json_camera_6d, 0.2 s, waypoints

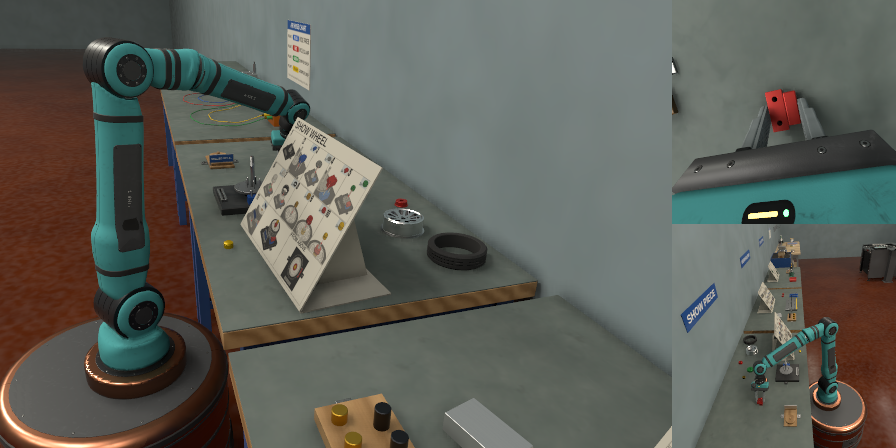R -165 -205 1744, -15 66 73, 96 -7 27, 38. Base. Camera 535, 4 -92 -40
{"arm": {"position": [-0.165, -0.205, 1.744], "rotation": [-0.233, -0.745, 0.625, 0.960, -0.075, 0.269], "gripper": 0.038}, "base": [0.000, 0.000, 0.000]}

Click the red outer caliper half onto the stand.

{"arm": {"position": [-0.164, -0.209, 1.741], "rotation": [-0.234, -0.745, 0.624, 0.960, -0.077, 0.268], "gripper": 0.027}, "base": [0.000, 0.000, 0.000]}
